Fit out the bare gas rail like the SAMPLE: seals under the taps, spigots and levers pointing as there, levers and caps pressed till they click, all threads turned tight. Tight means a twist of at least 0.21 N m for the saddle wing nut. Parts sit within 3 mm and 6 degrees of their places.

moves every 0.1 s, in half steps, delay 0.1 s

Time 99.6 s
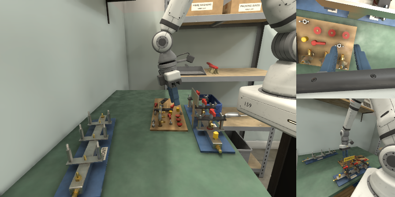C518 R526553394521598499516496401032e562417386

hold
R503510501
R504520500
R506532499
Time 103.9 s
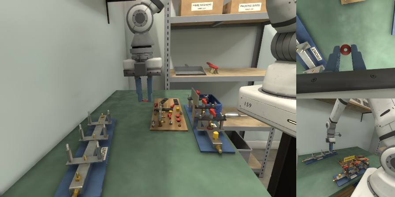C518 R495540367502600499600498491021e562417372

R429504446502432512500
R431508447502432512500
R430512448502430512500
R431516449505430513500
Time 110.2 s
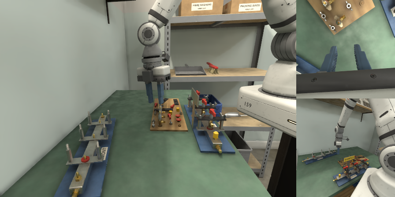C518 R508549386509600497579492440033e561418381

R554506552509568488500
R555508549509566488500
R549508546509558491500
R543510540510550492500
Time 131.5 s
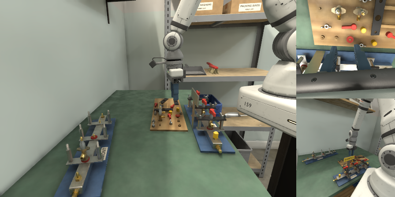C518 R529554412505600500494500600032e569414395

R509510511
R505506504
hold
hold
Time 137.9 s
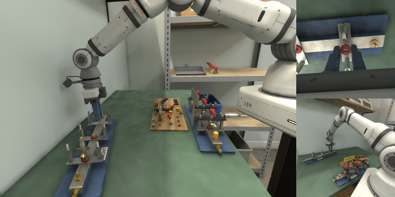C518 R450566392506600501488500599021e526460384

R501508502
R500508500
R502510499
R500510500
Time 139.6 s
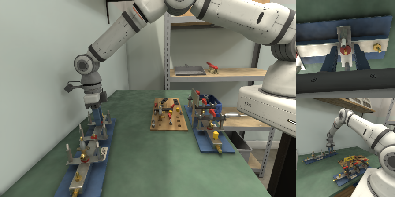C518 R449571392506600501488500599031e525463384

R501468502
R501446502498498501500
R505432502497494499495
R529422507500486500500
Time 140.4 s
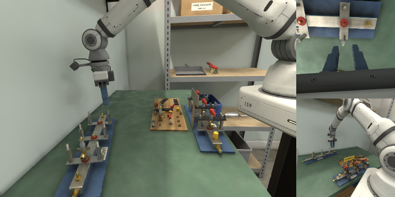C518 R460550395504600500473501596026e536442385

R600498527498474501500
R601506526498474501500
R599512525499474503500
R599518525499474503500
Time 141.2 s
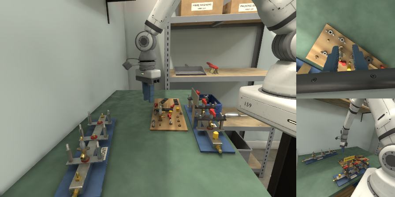C518 R501554405501600500439501579026e557422391

R543520511500488500500
R526518506500492500500
R514514504500494500500
R508508502
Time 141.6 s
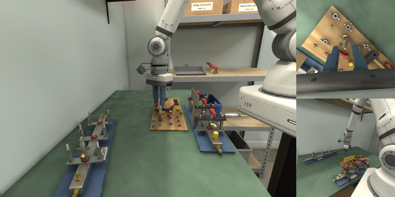C518 R511558407500600499432501573026e559421394

R503504501
hold
hold
hold
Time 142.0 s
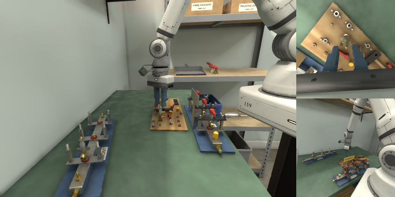C518 R512560408500600499431501572026e558421394

R500500500
R500502500
R500506500
R500514500
R498522501
R498526501
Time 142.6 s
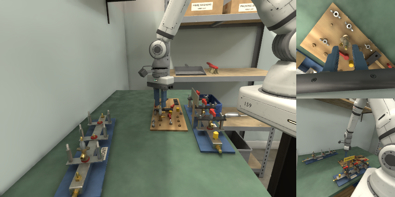C518 R512561408500600499431501572026e557422394

R500526500
R500524500
R500518500
R500512500
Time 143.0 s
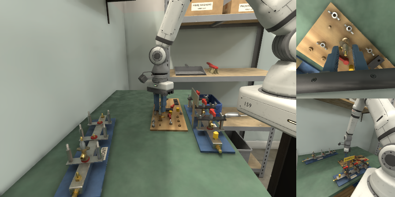C518 R511567408501600499431501572026e553425395

R500506500
R502504499
hold
hold
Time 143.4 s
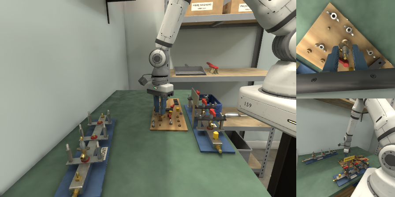C518 R511569408500600500431501572026e552427396

R500498500500500500474
hold
R500500500
hold
hold
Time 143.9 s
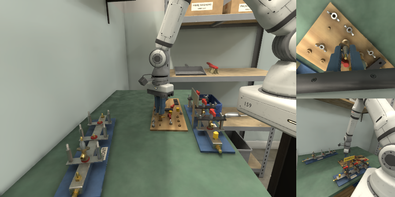C518 R511569408500600500431501572013e552427396

hold
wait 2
R500484500
R497468499500502500500
R481454486501514502500
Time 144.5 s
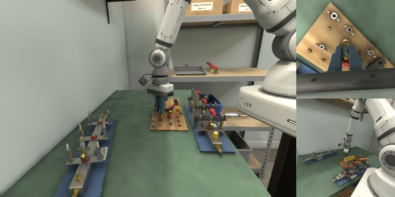C518 R511568408501600499431501572012e553426396

R458448471500530500500
R435448454500542500500
R423450444500548500500
R418454440500552500500
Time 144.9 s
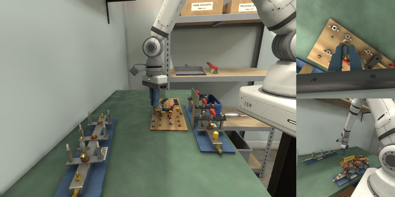C518 R503557402500600500446500584012e556422390

R417456437500552500500
R414462436498552501500
R414466436498552501500
R412472437500552500500
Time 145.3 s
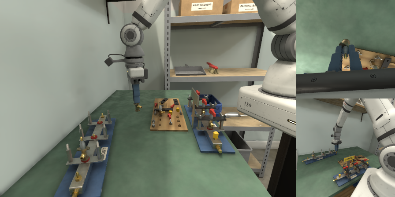C518 R485548389500600500481500598012e552424382

R411480435500552500500
R410492433498552501500
R413504434499552503500
R426522445501546502500
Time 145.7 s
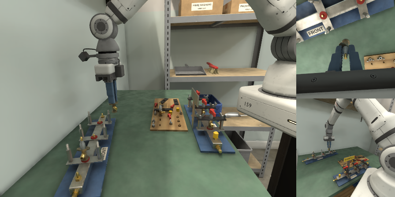C518 R466543375501600500520500598012e544433376

R444538458500538500500
R465546474498532501500
R481542486499524503500
R493532495501516502500
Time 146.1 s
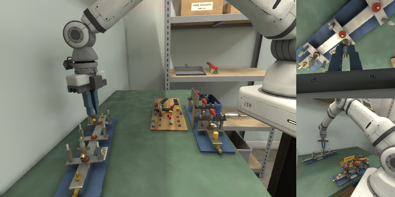C518 R454551365501600500548500588012e534445371

R497522499500510500500
R500512500500506500500
R500504500
hold
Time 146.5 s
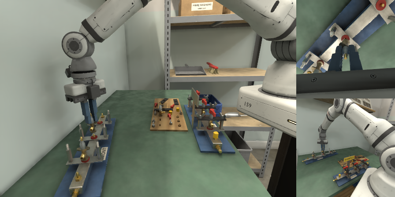C518 R453556365500600500556500583012e532449370

hold
hold
R501500502
R500504500
R500506500
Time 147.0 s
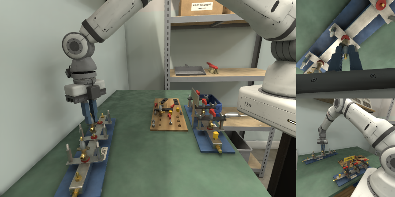C518 R453556365500600500556500583012e532449370

R500506500500498500500
R500506500
R500508500
R500510500
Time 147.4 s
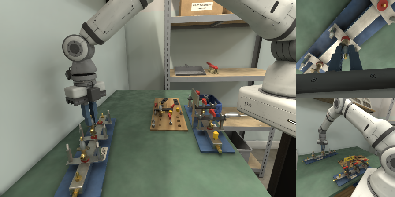C518 R453558365500600500555500583012e532450370

R500510500
R501508502
R501508502
R500506500
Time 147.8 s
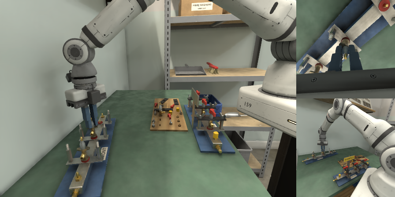C518 R452560365500600500555500584012e531451370

R500504500
hold
hold
R502500499500500500512
hold
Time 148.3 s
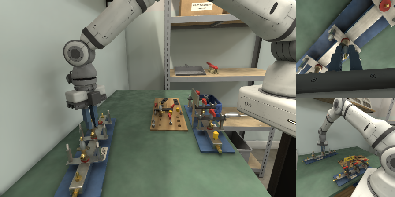C518 R452561365500600500555500583012e531451370

R500500500
hold
R500492500
R500478500
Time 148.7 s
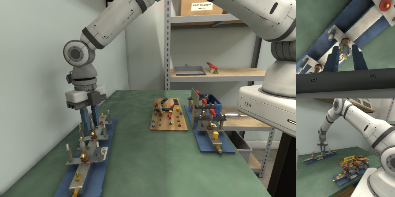C518 R452561365500600500555500583024e531451370

R506462506
R515452515
R534458532
R556476551
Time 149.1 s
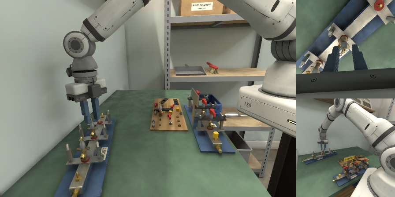C518 R454554366500600500555500584024e533447371

R571492566500498500500
R576498570
R575502568
R575504568
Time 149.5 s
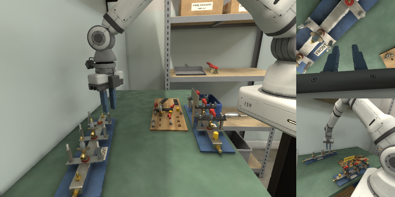C518 R467551379499600500554500584024e542435377

R576504570
R576506570
R573508569
R573510569499498498500
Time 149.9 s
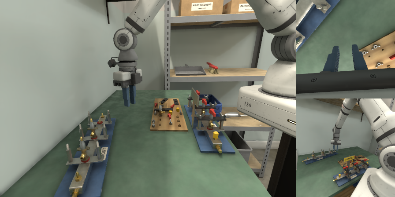C518 R483552393499600500554501584024e549427385

R573510569
R575512568
R570512564
R561514555502500499500
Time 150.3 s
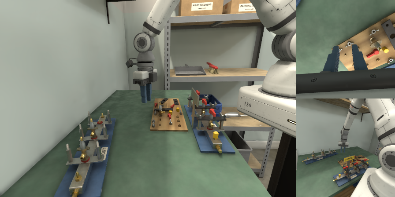C518 R499554408500600499553501585024e556423393

R549514546
R538514536
R526514527
R516512516
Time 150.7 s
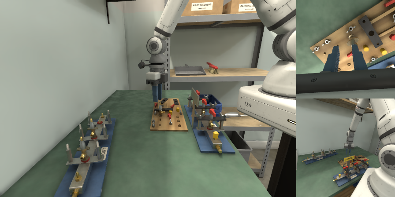C518 R510558418500600499553501585024e559422399

R508508507
R504504503
R503502501
hold
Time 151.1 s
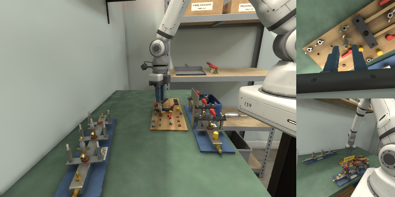C518 R512560420500600500553500585024e559422401

R500500500
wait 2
R500506500
R500514500
R500522500
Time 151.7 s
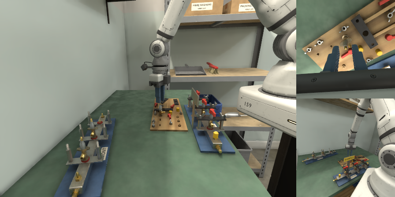C518 R513560420500600500553500585024e559423401

R500528500
R500528500
R502524499
R502518499
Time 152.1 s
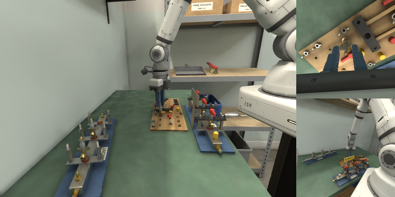C518 R512566420500600500553500585024e555426402

R500512500
R500506500
R500504500
hold
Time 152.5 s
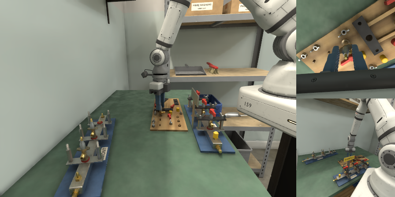C518 R513569420500600500553500585024e553428403

hold
R500500500500498500476
hold
hold
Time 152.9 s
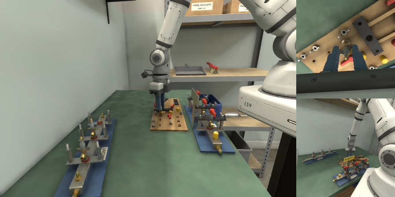C518 R513569420500600500553500585024e553428403

hold
hold
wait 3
R500484500
R497466499500498500500
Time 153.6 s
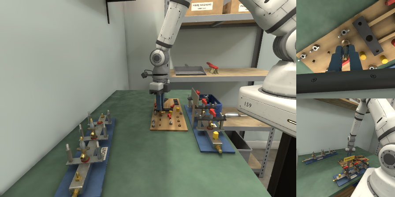C518 R513569420500600500553500585012e553428403

R482450492500482500500
R461442483500462500500
R438442471500446500500
R422444463500436500500
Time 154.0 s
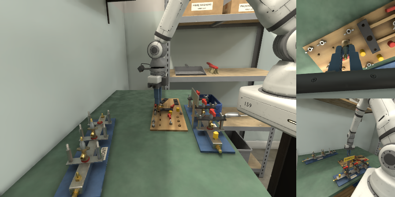C518 R509559419500600500541500591012e557423400

R410450458500432500500
R408456458500432500500
R405462457498432501500
R405466457498432501500
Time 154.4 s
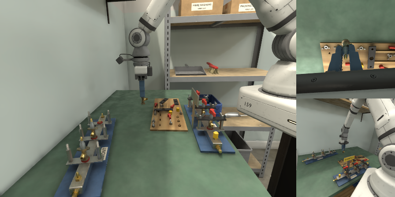C518 R490549410501600500493500600012e554424393

R402474456500434500500
R401482454501434502500
R400496453499432503500
R404510455498434501500
